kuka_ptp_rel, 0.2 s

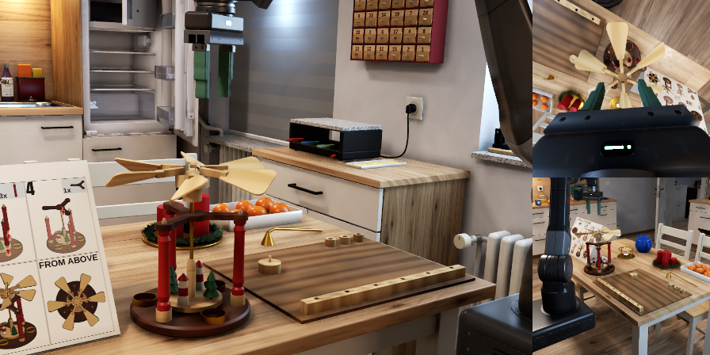R joints -51 35 50 0 94 -159, 473 400 394, 1 0 -100, -50 87 0, 60. Torso joints 425. Base. Camera -440 918 449, 81 -56 -18, -56 -83 3

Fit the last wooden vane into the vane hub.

END
